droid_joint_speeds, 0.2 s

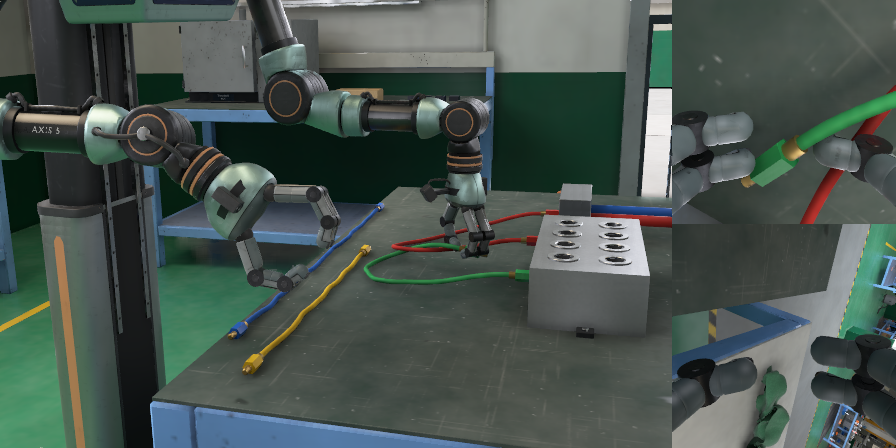R joints -28 31 119 14 -33 4, 466 -319 996, 82 8 -57, 53 27 80, 29, tips 0 -24 129, 12 22 131, -12 23 131. L joints 13 -2 77 -2 -89 -45, 488 224 856, 0 0 -100, -70 71 0, 32, tips 0 25 130, 12 -25 130, -12 -24 130. Torso joints 880. Base. Camera 834 -1100 1256, -39 89 -24, 92 40 -2

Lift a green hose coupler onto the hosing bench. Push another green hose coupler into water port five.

[0.01, -0.01, 0.00, 0.00, 0.00, -0.01, 0.77, 0.000, 0.000, 0.000, 0.000, 0.000, 0.000, 0.000, 0.000, 0.000, -0.01, -0.01, 0.25, -0.01, -0.25, -0.01, 0.75, 0.000, 0.000, 0.000, 0.000, 0.000, 0.000, 0.000, 0.000, 0.000, 0.000, 0.000, 0.000, 0.00]
